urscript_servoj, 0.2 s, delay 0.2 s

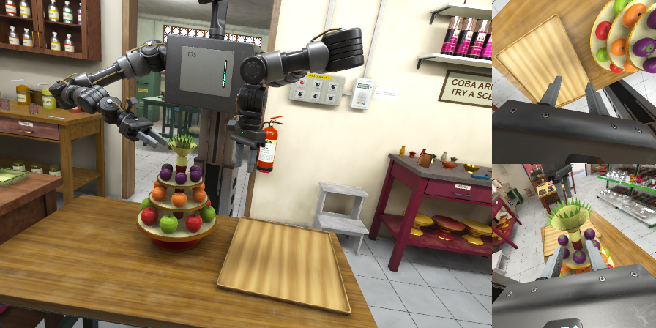R joints 42 49 -66 129 -32 -3 -123, 375 -50 336, 7 92 -38, 100 -7 0, 44. L joints 103 39 -115 135 -71 -4 -31, 386 257 320, 0 0 -100, -56 -83 0, 46. Torso joints 876. Base. Camera 1208 440 578, -94 -20 -29, -25 96 13
servoj([0.7327, 0.8540, -1.1501, 2.2487, -0.5611, -0.0595, -2.1496]) # right
rq_move(154) # right
servoj([1.8044, 0.6827, -1.9986, 2.3526, -1.2469, -0.0633, -0.5429]) # left
rq_move(149) # left
set_torso([0.876])
set_base([0.000, 0.000, 0.0000])

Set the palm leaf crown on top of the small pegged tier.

halt
